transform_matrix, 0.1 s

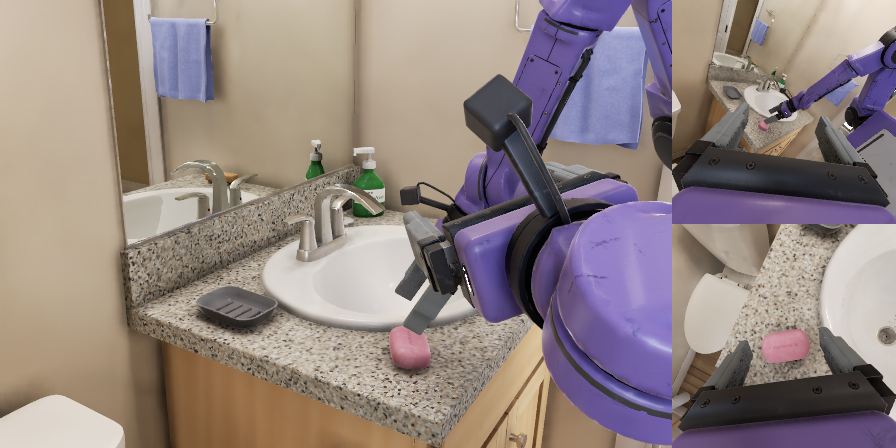R 416 -337 80, 50 -11 -86, -19 -98 1, 94. L 497 41 343, -11 -99 -9, -94 8 32, 94. Camera 692 443 477, -20 -93 -32, -98 21 1
right matrix: 0.843 -0.195 0.502 0.416 -0.164 -0.981 -0.105 -0.337 0.512 0.006 -0.859 0.080; gripper: 0.094
left matrix: 0.309 -0.944 -0.115 0.497 -0.124 0.080 -0.989 0.041 0.943 0.320 -0.092 0.343; gripper: 0.094

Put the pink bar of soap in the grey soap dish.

right matrix: 0.842 -0.195 0.503 0.418 -0.169 -0.981 -0.098 -0.337 0.513 -0.002 -0.859 0.064
